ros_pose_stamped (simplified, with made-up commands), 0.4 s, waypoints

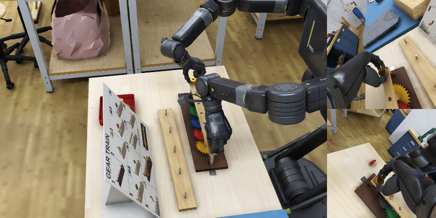R 481 -183 112, 0 0 -100, -94 -34 0, 21, tips 15 29 124, 24 65 125, 6 66 124, -10 40 62, -21 40 56. L 481 186 110, 0 -1 -100, 18 -98 1, 21, tips 16 -29 124, 23 -64 124, 6 -65 124, -10 -40 62, -21 -39 56. Base. Camera 739 968 1084, -8 -71 -70, -99 13 -2
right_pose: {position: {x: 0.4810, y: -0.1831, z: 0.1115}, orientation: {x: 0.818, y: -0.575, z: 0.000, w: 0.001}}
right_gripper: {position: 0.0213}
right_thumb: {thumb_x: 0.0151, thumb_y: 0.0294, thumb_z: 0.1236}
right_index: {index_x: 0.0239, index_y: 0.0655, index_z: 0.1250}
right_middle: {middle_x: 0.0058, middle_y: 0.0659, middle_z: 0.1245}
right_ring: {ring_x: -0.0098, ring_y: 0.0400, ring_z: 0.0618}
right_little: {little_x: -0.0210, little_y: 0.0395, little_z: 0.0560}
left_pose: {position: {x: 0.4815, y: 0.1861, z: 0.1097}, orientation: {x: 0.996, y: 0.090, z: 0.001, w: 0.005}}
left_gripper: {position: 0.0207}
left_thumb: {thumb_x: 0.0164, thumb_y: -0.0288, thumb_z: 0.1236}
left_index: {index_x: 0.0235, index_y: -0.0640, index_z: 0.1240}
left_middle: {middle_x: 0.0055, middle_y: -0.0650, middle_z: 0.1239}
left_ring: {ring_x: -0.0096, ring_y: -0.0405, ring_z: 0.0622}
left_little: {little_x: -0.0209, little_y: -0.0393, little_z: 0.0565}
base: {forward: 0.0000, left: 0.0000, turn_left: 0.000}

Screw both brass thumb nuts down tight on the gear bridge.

right_pose: {position: {x: 0.4801, y: -0.1833, z: 0.1119}, orientation: {x: 0.456, y: -0.890, z: 0.001, w: 0.002}}
right_gripper: {position: 0.0067}
right_thumb: {thumb_x: 0.0176, thumb_y: 0.0482, thumb_z: 0.1173}
right_index: {index_x: 0.0226, index_y: 0.0564, index_z: 0.1227}
right_middle: {middle_x: 0.0058, middle_y: 0.0568, middle_z: 0.1214}
right_ring: {ring_x: -0.0098, ring_y: 0.0400, ring_z: 0.0588}
right_little: {little_x: -0.0202, little_y: 0.0406, little_z: 0.0533}
left_pose: {position: {x: 0.4807, y: 0.1876, z: 0.1109}, orientation: {x: 0.922, y: -0.386, z: 0.001, w: 0.003}}
left_gripper: {position: 0.0057}
left_thumb: {thumb_x: 0.0158, thumb_y: -0.0477, thumb_z: 0.1177}
left_index: {index_x: 0.0229, index_y: -0.0571, index_z: 0.1223}
left_middle: {middle_x: 0.0054, middle_y: -0.0568, middle_z: 0.1212}
left_ring: {ring_x: -0.0096, ring_y: -0.0405, ring_z: 0.0583}
left_little: {little_x: -0.0201, little_y: -0.0406, little_z: 0.0539}
base: {forward: 0.0007, left: 0.0000, turn_left: 0.000}
